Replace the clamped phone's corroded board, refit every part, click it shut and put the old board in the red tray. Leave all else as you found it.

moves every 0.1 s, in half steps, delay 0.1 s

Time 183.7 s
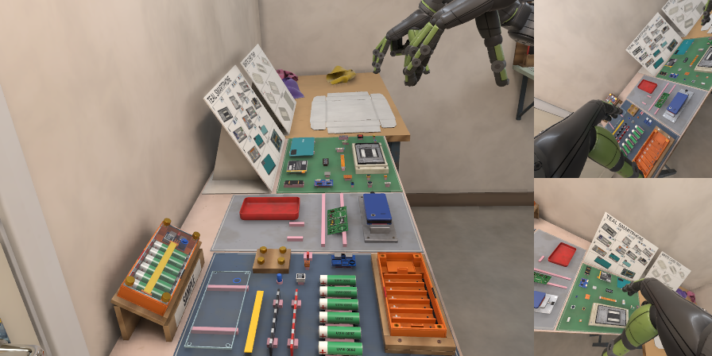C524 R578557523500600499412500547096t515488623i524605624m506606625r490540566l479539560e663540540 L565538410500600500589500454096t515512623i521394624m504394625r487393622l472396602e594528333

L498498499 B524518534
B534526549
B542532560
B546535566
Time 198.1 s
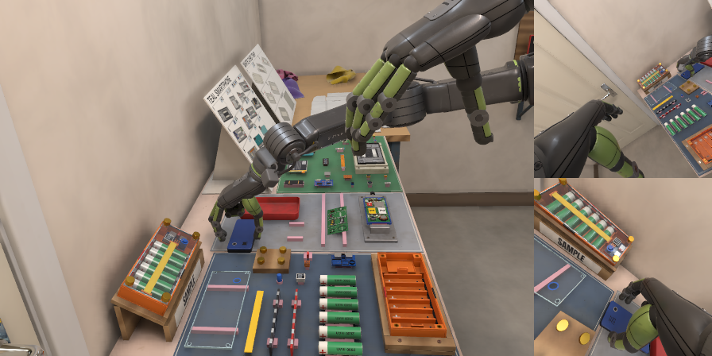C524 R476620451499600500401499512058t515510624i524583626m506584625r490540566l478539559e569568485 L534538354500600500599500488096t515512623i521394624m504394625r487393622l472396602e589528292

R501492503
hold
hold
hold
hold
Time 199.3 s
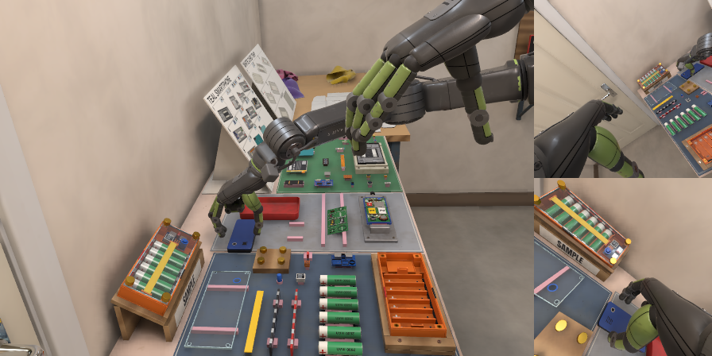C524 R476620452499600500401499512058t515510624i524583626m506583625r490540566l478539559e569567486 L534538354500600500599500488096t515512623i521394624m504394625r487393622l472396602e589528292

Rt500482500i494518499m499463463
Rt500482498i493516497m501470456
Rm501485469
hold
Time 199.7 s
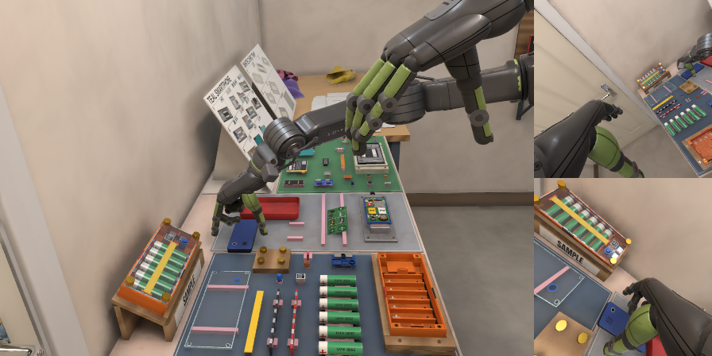C524 R476620452499600500401499512069t515491624i517604625m505545584r490540566l478539559e569567486 L534538354500600500599500488096t515512623i521394624m504394625r487393622l472396602e589528292

Rm500499494
hold
R511498504t500509501i500486501
R532498510498500499500t500511501i500483499
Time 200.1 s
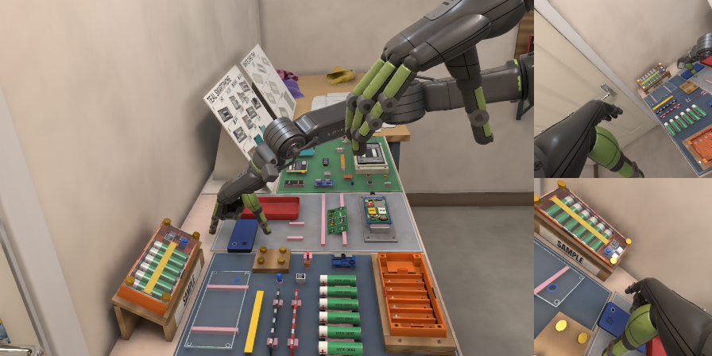C524 R476620452499600500401499512071t515488623i515605624m506543575r490540566l478539559e569567487 L534538354500600500599500488096t515512623i521394624m504394625r487393622l472396602e589528292

R553498519t500514501i500485496
R562496522496502501500t500511496i500486483
R567496521t500512490i501488485
R567498521496500499500t501512483i501490489
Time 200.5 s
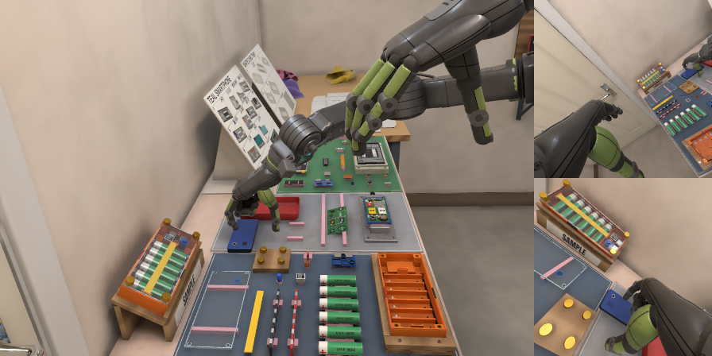C524 R487619455499600498401499513042t515505623i515580614m506543575r490540566l478539559e576569501 L534538354501600500599499488096t515512623i521394624m504394625r487393622l472396602e589528292

R567498521494500498500t501510486i501497497
R566498523494500498500t501511491i501496499
R566498523496500499500t499503500i501495498m500500499
R566498523496500499500t499500500i500497500
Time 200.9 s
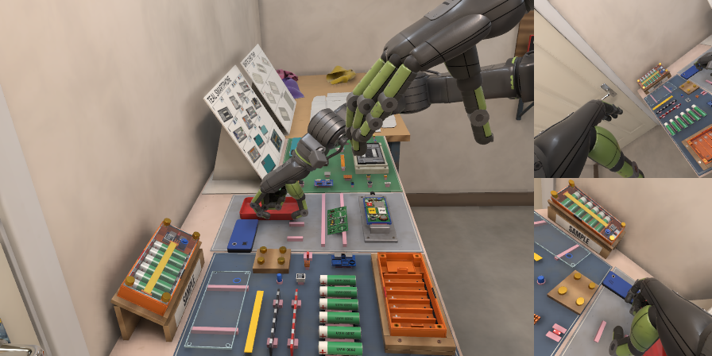C524 R500619459499600495401500513027t517517607i517575608m506543575r490540566l478539559e582569511 L534538354501600500599500488096t515512623i521394624m504394625r487393622l472396602e589528292

R567496521496500499500t500504498i500496499
R565496521496500499500t501514494i501489496m500500497r500500498l501500498
R565500521494500498500t501502499i500499500m500501500r500501500l501500500
R567504521t500499501i499504502m500500501r500500501
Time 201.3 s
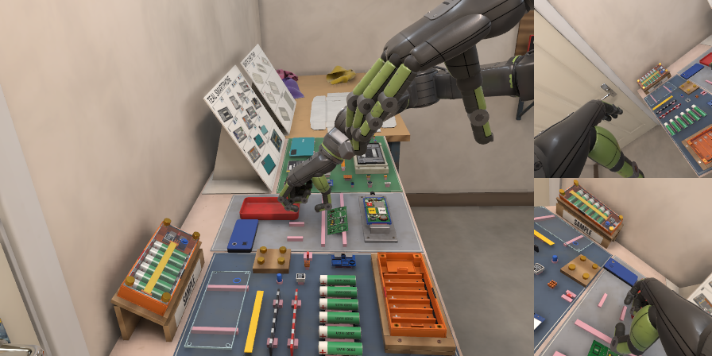C524 R516619464499600492401500513012t516527605i518565605m506543572r490540565l479539558e594569524 L534538354501600500599500488096t515512623i521394624m504394625r487393622l472396602e589528292

R563510520496500499500t500495502r500500501
R555518518496500499500m500500501
R544524514
R523526507
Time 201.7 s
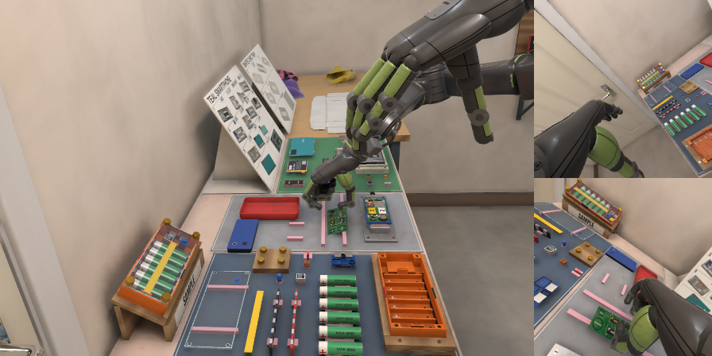C524 R529622468499599489401501514020t517523606i517571608m506543574r490540566l479539559e603570530 L534538354500600500599500488096t515512623i521394624m504394625r487393622l472396602e589528293

R508522502
hold
hold
R502498501
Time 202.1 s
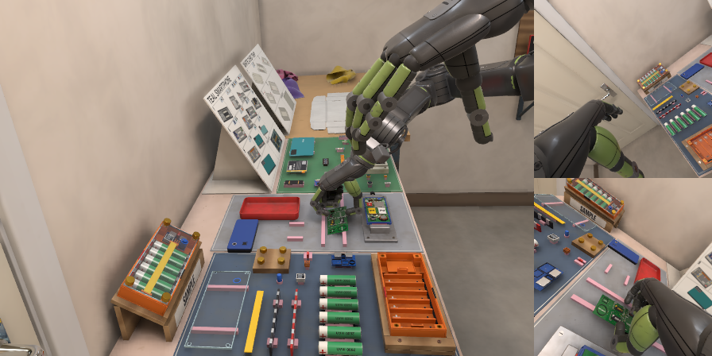C524 R530626469500599489401501513020t517523606i517572608m506543574r490540566l479539559e604572531 L534538354501600500599499488096t515512623i521394624m504394625r487393622l472396602e589528293

hold
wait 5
R501498498
hold
hold
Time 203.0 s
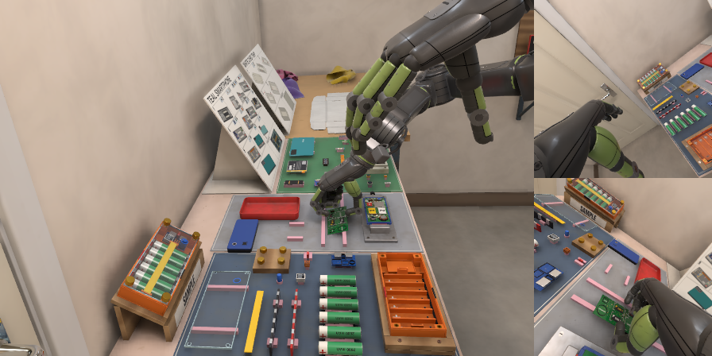C524 R530626468500599489401501513020t517523606i517572608m506543574r490540566l479539559e604572530 L534538354500600500599500488096t515512623i521394624m504394625r487393622l472396602e589528293

R501504498
R501510498
R501512498
R501510498
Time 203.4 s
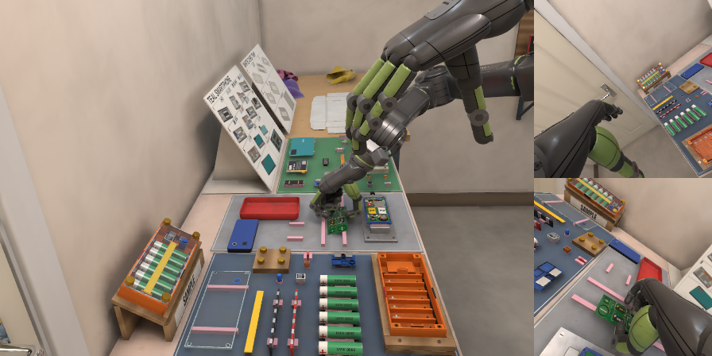C524 R530628468500599489401501514020t517523606i517572608m506543574r490540566l479539559e603573530 L534538354500600500599500488096t515512623i521394624m504394625r487393622l472396602e589528293

R502506501
hold
hold
hold
hold
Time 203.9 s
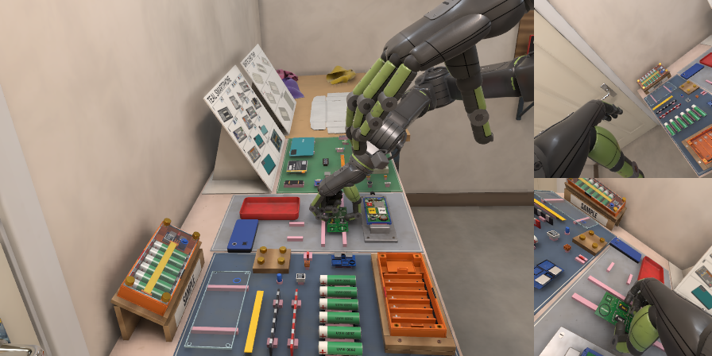C524 R530629468500599489401501513020t517523606i517572608m506543574r490540566l479539559e603573530 L534538354500600500599500488096t515512623i521394624m504394625r487393622l472396602e589528293

Rt501505500i501495500
R502500501
Ri501495500
Rt500499500i500499500
Rt500500499i500498498m500500498r500500498l500500499
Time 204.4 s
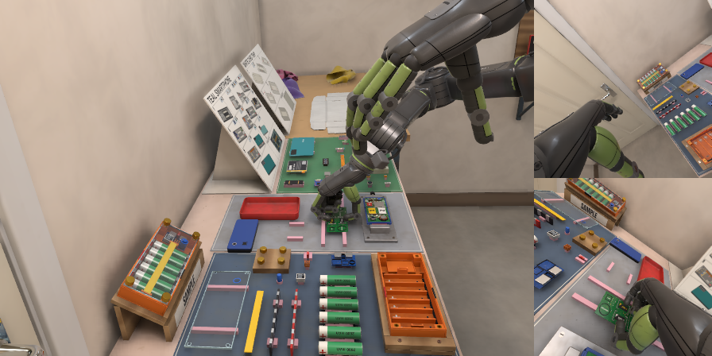C524 R530629468500599489401501513016t517525607i517568608m506543574r490540566l479539559e604573530 L534538354500600500599500488096t515512623i521394624m504394625r487393622l472396602e589528293

Rm500500497r500500497l500500497
R503500499t500502499i500498499m500500497r500500497
Rt500502500m500500497r500500497
Rm500500497r500501498l500501498
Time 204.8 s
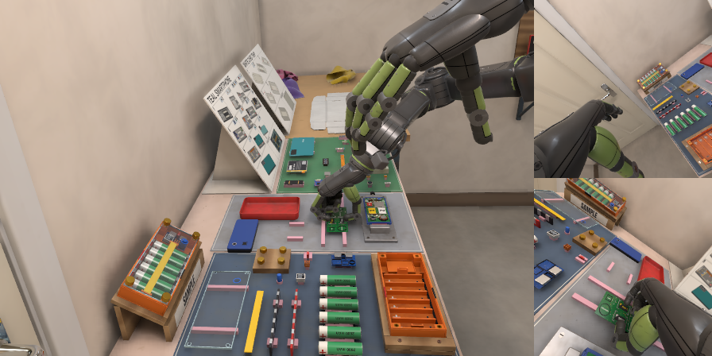C524 R530629468500599489401501513016t517525606i517568608m506544571r490540563l479539557e603573530 L534538354501600500599499488096t515512623i521394624m504394625r487393622l472396602e589528293

R502496501
R502494501
R502490501
R502488501
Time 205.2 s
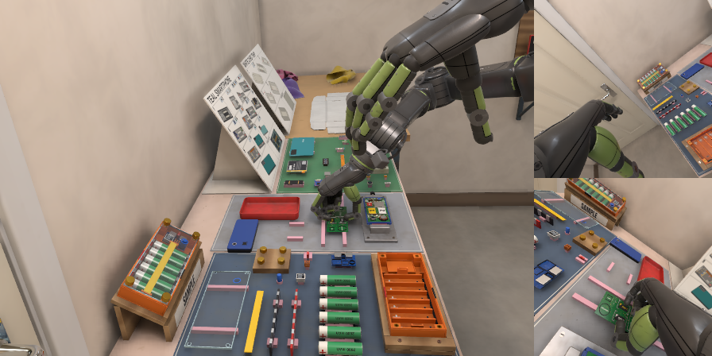C524 R530629468500599489401501513016t517525606i517568608m506544569r490541561l479540555e603573530 L534538354501600500599499488096t515512623i521394624m504394625r487393622l472396602e589528293

hold
hold
hold
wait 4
R495492482
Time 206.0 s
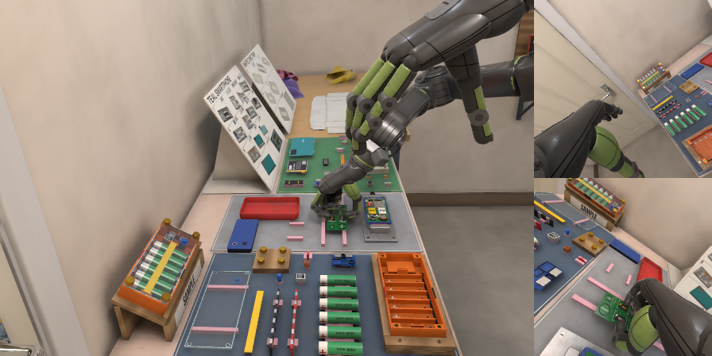C524 R530628468500599489401501513016t517525606i517568608m506544569r490541561l479540555e604573530 L534538354500600500599500488096t515512623i521394624m504394625r487393622l472396602e589528293

R489486463499500502500
R487490454
R487498456
R493508470
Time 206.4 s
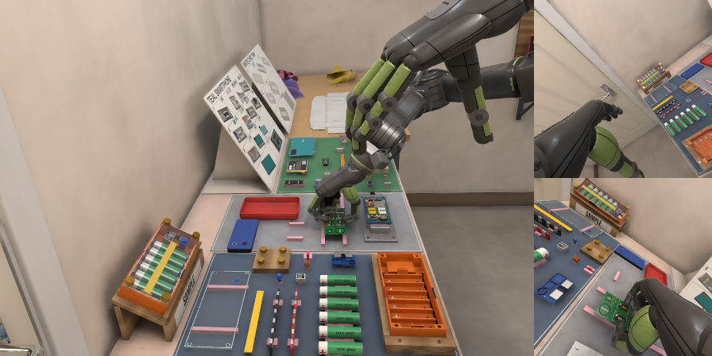C524 R527627459499599489401501513016t517525606i517568608m506544569r490541561l479540555e597574525 L534538354500600500599500488096t515512623i521394624m504394625r487393622l472396602e589528293

R497516489
R503512499
hold
hold
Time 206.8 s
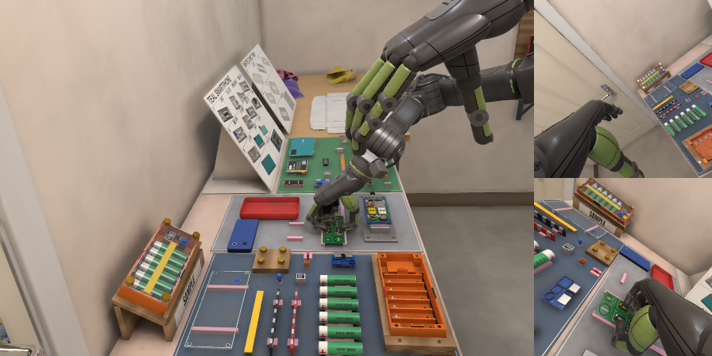C524 R527629458499599489401501513016t517525607i517568608m506544569r490541561l479540555e596576523 L534538354501600500599499488096t515512623i521394624m504394625r487393622l472396602e589528293

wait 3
R502500501
R502502501
hold
R502502501
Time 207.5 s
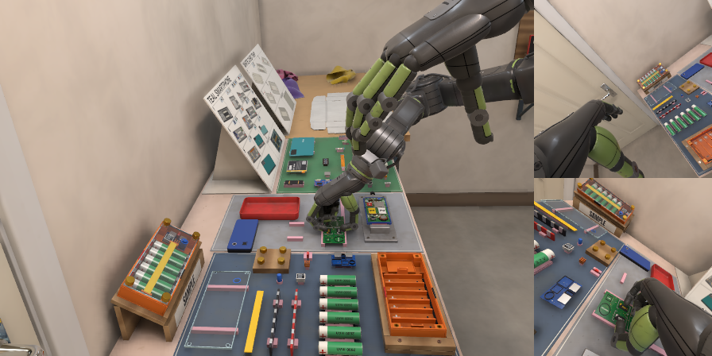C524 R527629458499599489401501513016t517525606i517568608m506544569r490541561l479540555e596576523 L534538354500600500599500488096t515512623i521394624m504394625r487393622l472396602e589528293

hold
hold
hold
Ri500499500
Rt500501500i500500501
Rt500498500i500502500
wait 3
R502496501
R504488501t500499501
R502484501i500501500
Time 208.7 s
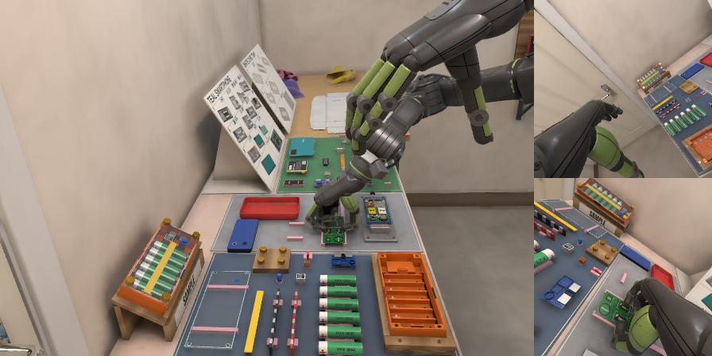C524 R527629458499599489401501513018t517523606i517570607m506544569r490541561l479540555e596575523 L534538354501600500599499488096t515512623i521394624m504394625r487393622l472396602e589528293

Rm500500502r500500502l500500502
Rm500500504
Rm500500504r500500502
Rm500500503r500500502l500500502
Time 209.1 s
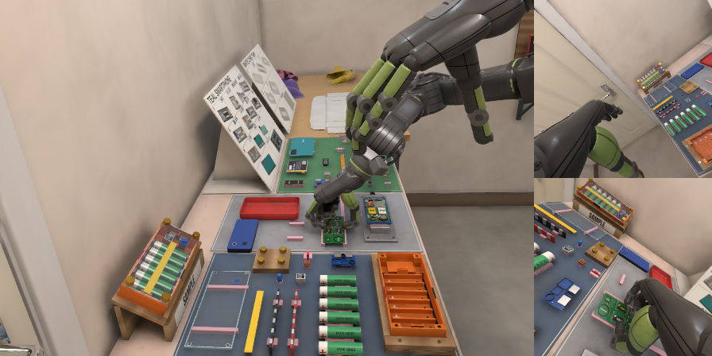C524 R527628458499599489401501513019t517523607i517570607m506543572r490541563l478540557e596575523 L534538354500600500599500488096t515512623i521394624m504394625r487393622l472396602e589528293

R513490506502500501500t499494500i499507500r500500502
R531476516504500499500m500500501r500500502
R552466527509500499500l500499501
R576462537515498500500
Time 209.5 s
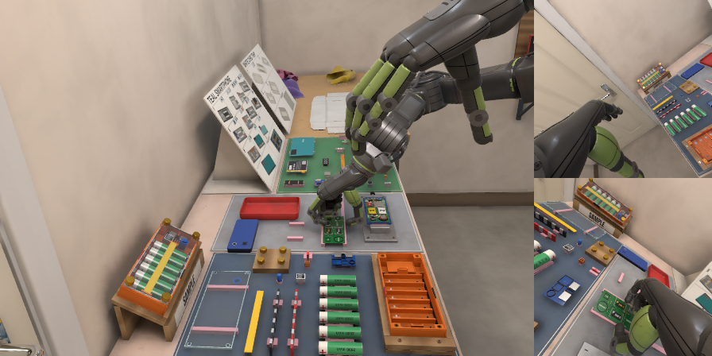C524 R531624460499600491401501513027t516518607i516576607m506543574r490541565l478540559e599572527 L534538354501600500599499488096t515512623i521394624m504394625r487393622l472396602e589528293

R588474541517498499500
R585492542516500497500l501499501
R567506532511500497500
R544514520509498499500
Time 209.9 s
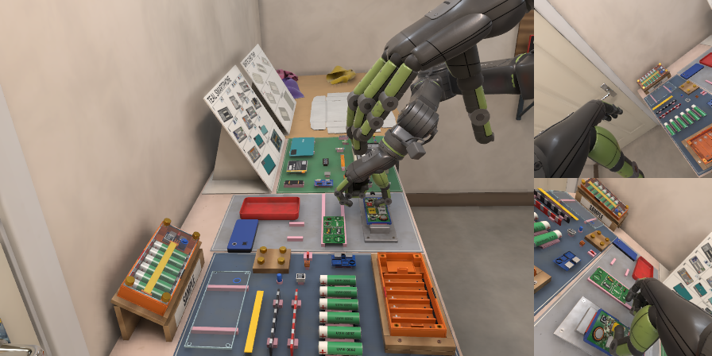C524 R549621469500600503401500513028t516517607i516577607m506543574r490541566l479539560e609569534 L534538354500600500599500488096t515512623i521394624m504394625r487393622l472396602e589528293

R524514512
hold
R502500501
hold
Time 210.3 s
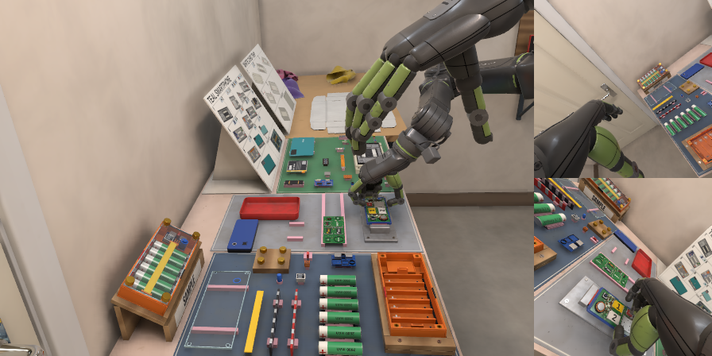C524 R553623471500600506401500512028t516517607i516577607m506543574r490541566l479539560e611570535 L534538354501600500599499488096t515512623i521394624m504394625r487393622l472396602e589528293

hold
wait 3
R503506499500502500500
R503512497
R503512499
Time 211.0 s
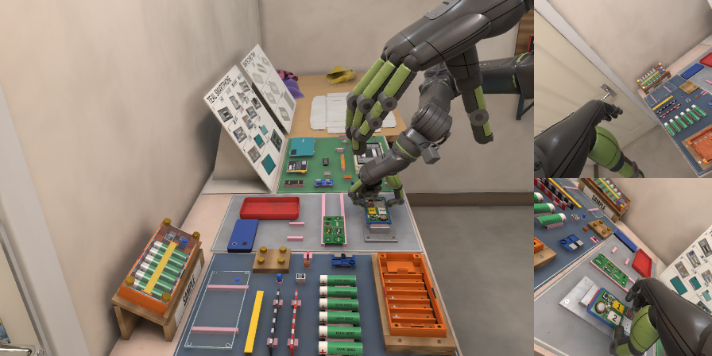C524 R553624471501600506401500513028t516517607i516577607m506543574r490541566l479539560e610570534 L534538354500600500599500488096t515512623i521394624m504394625r487393622l472396602e589528293

R503508499
R503504499
hold
hold
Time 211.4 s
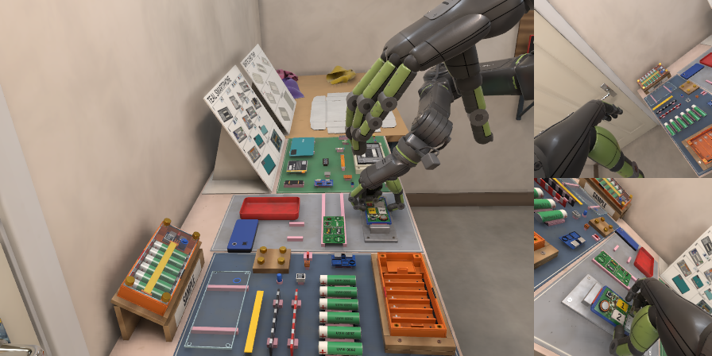C524 R553626470501600506401500513028t516517607i516577607m506543574r490541566l479539560e610571534 L534538354500600500599500488096t515512623i521394624m504394625r487393622l472396602e589528293

R502498501t500505499i500495500
hold
hold
Rt500501500i500499500l500500499
Rt500502500i500497499m500500497r500500498l500500498
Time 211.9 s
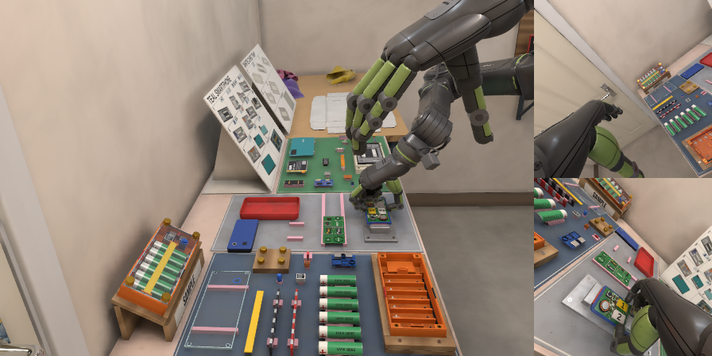C524 R553626470501600506401500513025t516520606i516575608m506543574r490541566l479539560e610571534 L534538354500600500599500488096t515512623i521394624m504394625r487393622l472396602e589528293

Rr500500497l501500497
Rt500503499m500500497
Rm500500497r500500497l501500497
hold
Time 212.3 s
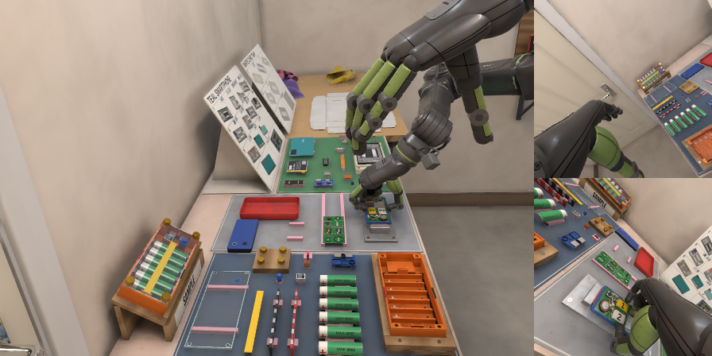C524 R553626470501600506401500513025t516520606i516575608m506543571r490541563l479539557e610571534 L534538354500600500599500488096t515512623i521394624m504394625r487393622l472396602e589528293

Rm500500497r500500497
R502494501m500500497l500501499
R502490501
R502488501m500501499r499501499l500501499
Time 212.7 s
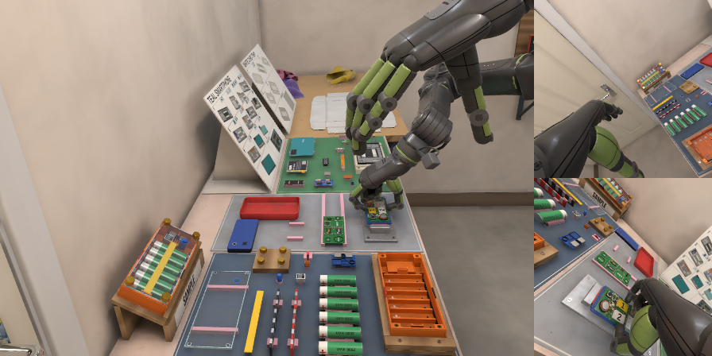C524 R553625471501600506401500513025t516520606i516575608m506544567r491540560l479540555e610571534 L534538354500600500599500488096t515512623i521394624m504394625r487393622l472396602e589528293

R502488501
hold
hold
hold
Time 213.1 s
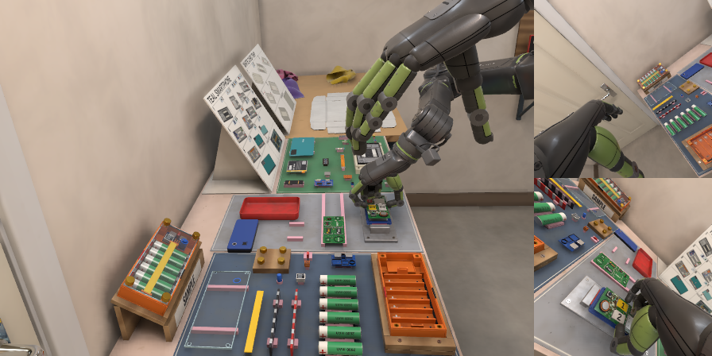C524 R553624471501600506401500513025t516520606i516575608m506544566r490541559l479540554e610570534 L534538354500600500599500488096t515512623i521394624m504394625r487393622l472396602e589528293

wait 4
R482498515
R462498532502502501500
R443498547
R429498557502500501500
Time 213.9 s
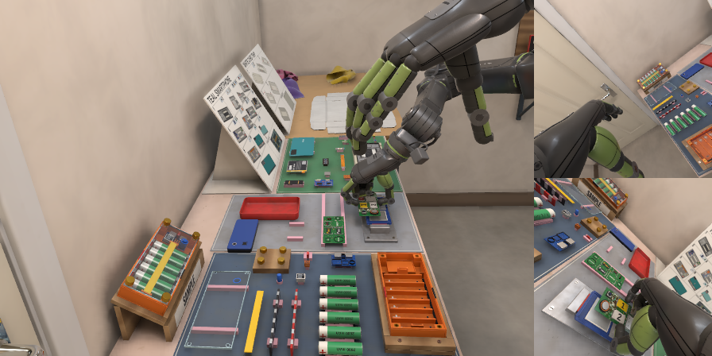C524 R545624477501600507401500514025t516520606i516575608m506544566r490541559l479540554e611569535 L534538354500600500599500488096t515512623i521394624m504394625r487393622l472396602e589528293

R431504558
R442510549501500503500
R460512533
R477514518
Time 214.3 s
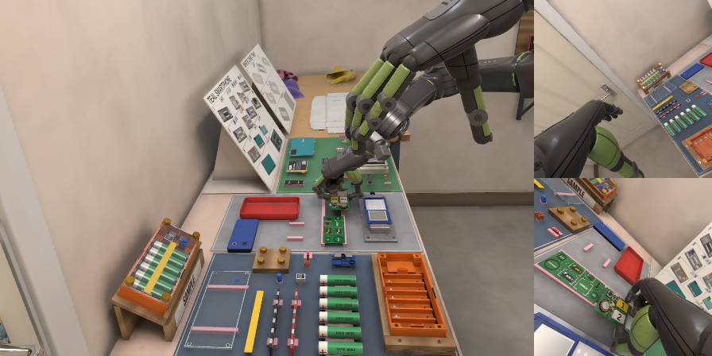C524 R532626487500600508401499514025t516520606i516575608m506544566r490541559l479540554e611568535 L534538354501600500599499488096t515512623i521394624m504394625r487393622l472396602e589528293

R491510508
hold
hold
hold
hold
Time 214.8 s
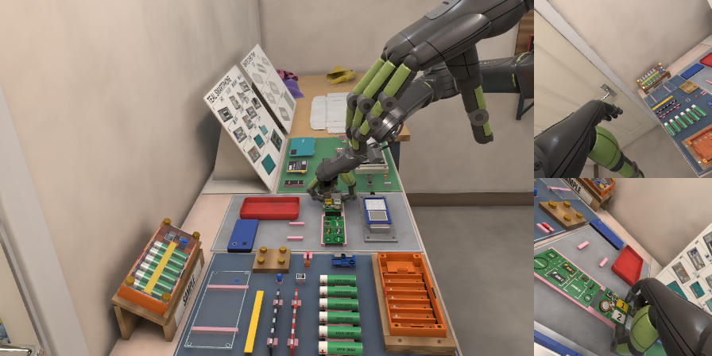C524 R531628488500600508401499514025t516520606i516575608m506544566r490541559l479540554e610569535 L534538354500600500599500488096t515512623i521394624m504394625r487393622l472396602e589528293

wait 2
R502504501
R500510500
R500508500
hold
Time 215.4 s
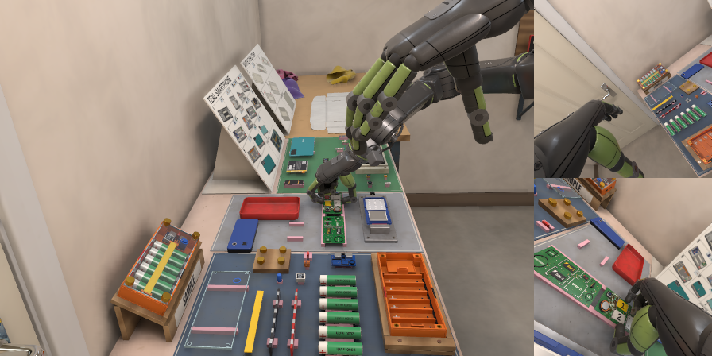C524 R530629488500600508401499514025t516520606i516575607m506544566r490541559l479540554e610569534 L534538354500600500599500488096t515512623i521394624m504394625r487393622l472396602e589528293

R503498499
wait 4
R502500501
R502502501
hold
hold
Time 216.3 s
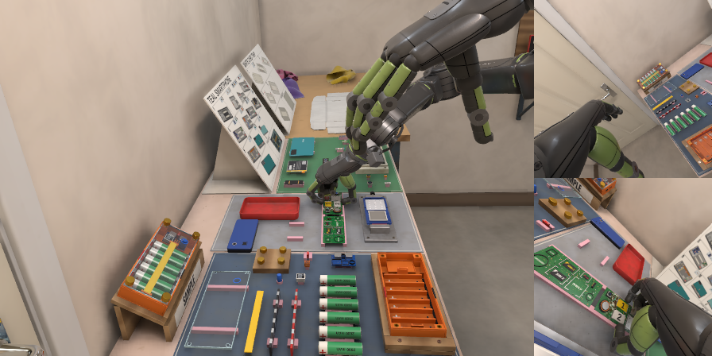C524 R530629488500600508401499514025t516520606i516575607m506544566r490541559l479540554e610570534 L534538354500600500599500488096t515512623i521394624m504394625r487393622l472396602e589528293

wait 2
Rt500501500i500498500
Rt500501500i500500501
R502496501t500498500i500502500
R502488501
R502486501
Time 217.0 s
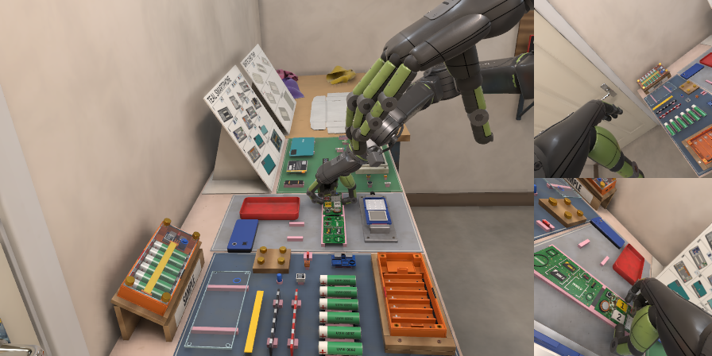C524 R530629488500600508401499514027t516518606i516576607m506544566r490541559l479540554e610569535 L534538354501600500599499488096t515512623i521394624m504394625r487393622l472396602e589528293

R502490501m500499503r500500502l500500502
Rm500499505r500499504l500499502
Rt500499500m500500505r500499505l500498503
Rm500500504l501499503
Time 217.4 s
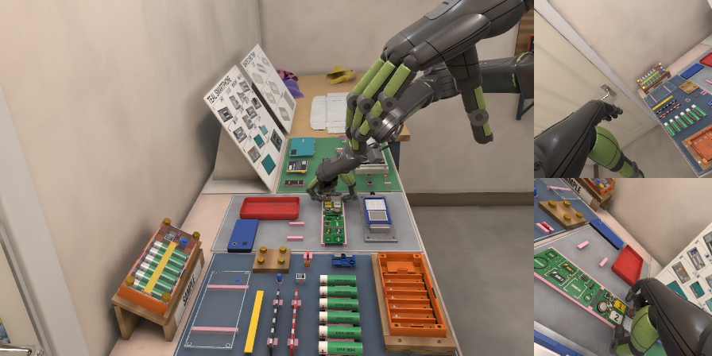C524 R530628488500600508401499514028t516518606i516577607m506544571r490540563l478539556e610569535 L534538354500600500599500488096t515512623i521394624m504394625r487393622l472396602e589528293

R500496487498500499500t500505500i500495501m500500503r500500503l500500503
R496490465496500501500
R493490437489500501500t500502500i500500501
R491492411482500503500t500502499i500498499m500500499r500500499l501500499
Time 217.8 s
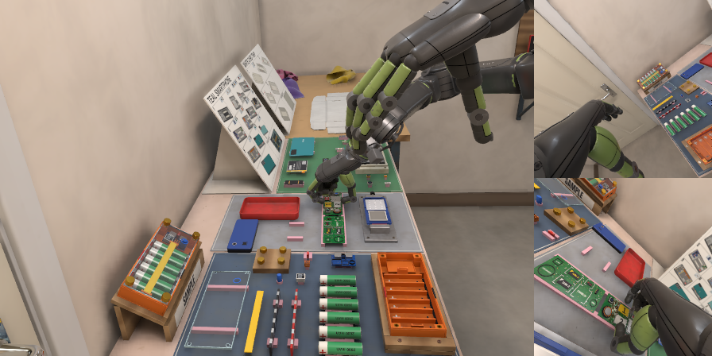C524 R529626481500600503401499514022t516522606i516573608m506544574r490540566l478539559e606570532 L534538354500600500599500488096t515512623i521394624m504394625r487393622l472396602e589528293

R491496403482498503500t501501500i500499500m500500501r500500501l501500500
R492498407482498503500t500499500i500496499m501500500r500500499
R493500429487500502500t501500500i500499500m500500501r500500501l500500501
R496504453491500501500
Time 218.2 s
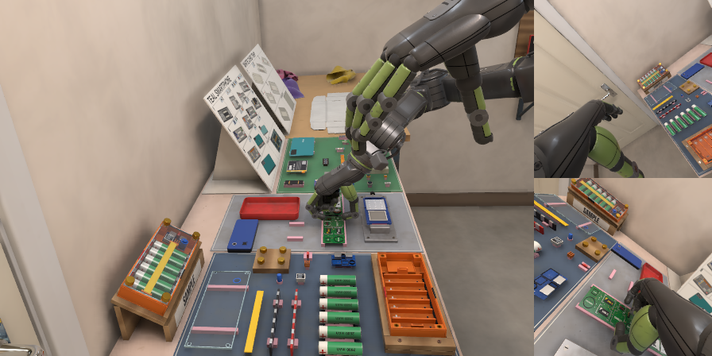C524 R527626461498600491401499513021t516521606i517571607m506543574r490540566l479539559e598575525 L534538354501600500599499488096t515512623i521394624m504394625r487393622l472396602e589528293

R498504474t500501500
R501502492
hold
hold
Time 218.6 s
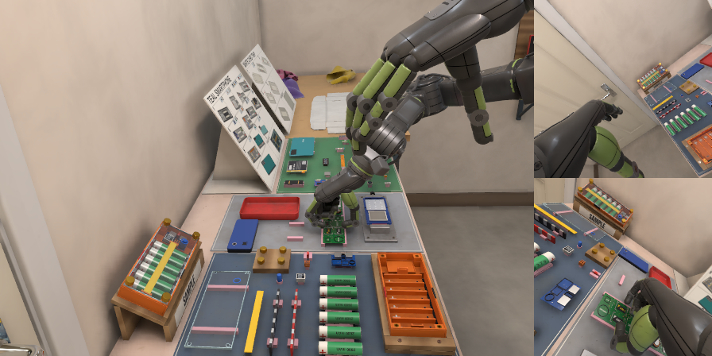C524 R527627458498599489401499513020t517522606i517571607m506543574r490540566l478539560e596576523 L534538354500600500599500488096t515512623i521394624m504394625r487393622l472396602e589528293

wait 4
R502504501497500501500
R502510501
R502510501
R502506501
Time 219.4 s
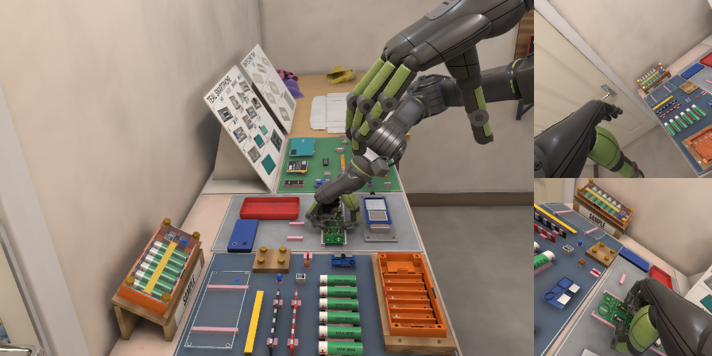C524 R527629458497599488401499513020t517522606i517571607m506543574r490540566l478539560e597577524 L534538354500600500599500488096t515512623i521394624m504394625r487393622l472396602e589528293

hold
R504502501
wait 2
R502502501499500497500t501504500i501495500
R502502501499500496500
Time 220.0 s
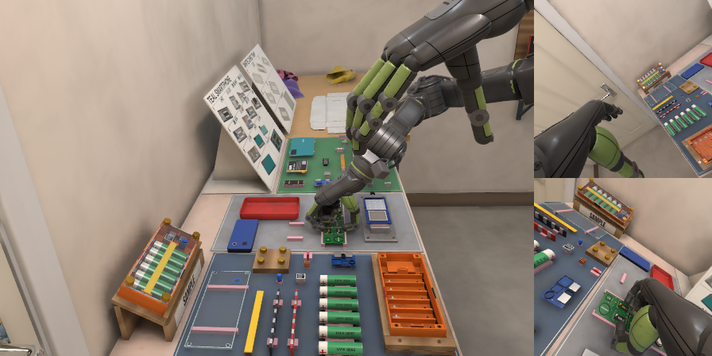C524 R527629458497599488401499513020t516523606i517571607m506543574r490540566l478539560e597577524 L534538354500600500599500488096t515512623i521394624m504394625r487393622l472396602e589528293

hold
Rt500499500i499500500
Rt500501500i500498500m500500498r500500498l500500499
Rm500500497r500500497l501500498
Rm500500497l501500497
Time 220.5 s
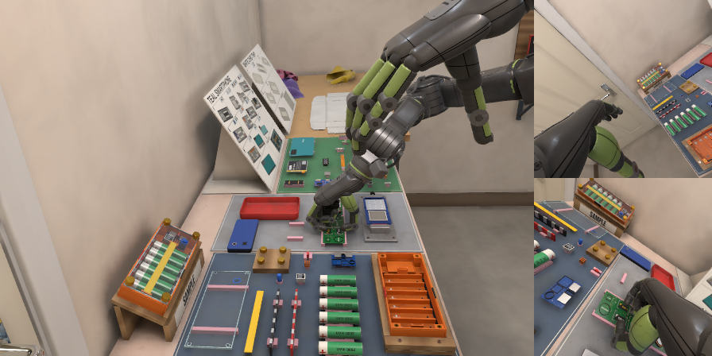C524 R527629458499599488401501513016t517525606i517568607m506544572r490540565l478539559e596577523 L534538354501600500599499488096t515512623i521394624m504394625r487393622l472396602e589528293

Ri500497500m500500497r500500497
R502500501m500500497l500501498
R502496501r500501498
R504492501
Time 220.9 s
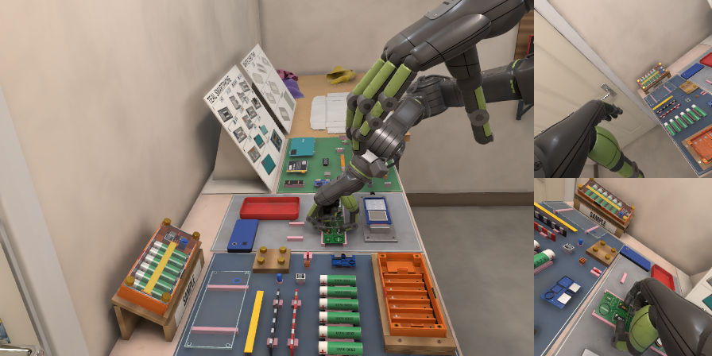C524 R527629458499599488401501513016t517525607i517568608m506544569r490540562l479540556e596577523 L534538354500600500599500488096t515512623i521394624m504394625r487393622l472396602e589528293

R504486501
R501484503
R500488500
hold
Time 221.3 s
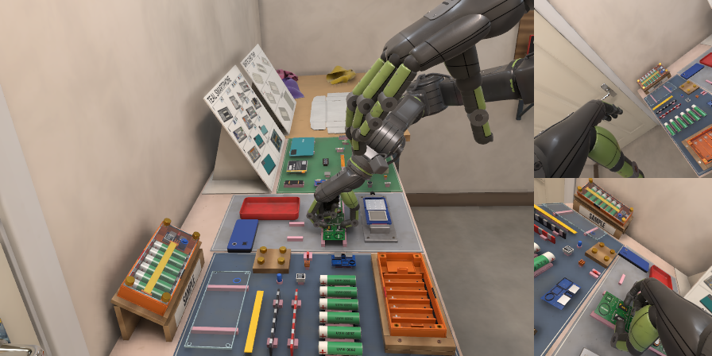C524 R527627458499599488401501513016t517525607i517567608m506544569r490541561l479540556e596576524 L534538354500600500599500488096t515512623i521394624m504394625r487393622l472396602e589528293

R502498501
hold
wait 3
R508488502
R515478507
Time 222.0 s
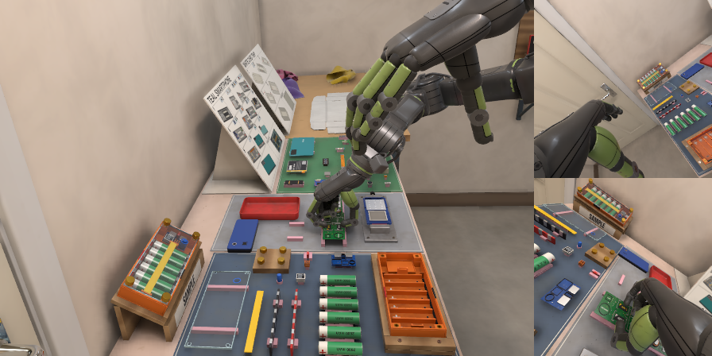C524 R527626458499599488401501513016t517525607i517567608m506544569r490541561l479540556e597575524 L534538354500600500599500488096t515512623i521394624m504394625r487393622l472396602e589528293

R537476516
R561482526
R576488533501498498500
R579494536
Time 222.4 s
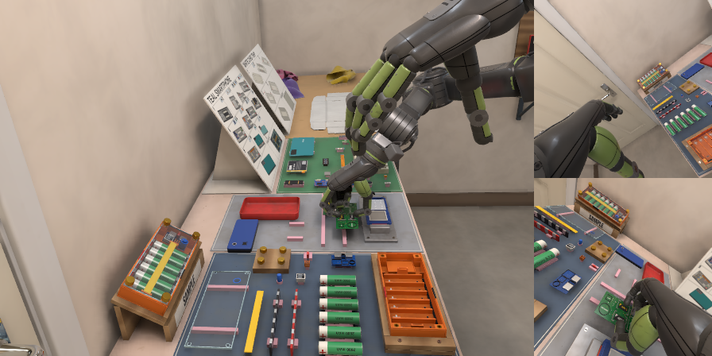C524 R536623462499599488401501513016t517525607i517567608m506544569r490541561l479540556e602573529 L534538354501600500599499488096t515512623i521394624m504394625r487393622l472396602e589528293

R571498533501498498500
R561498526501498498500
R543502518501498498500
R524506510
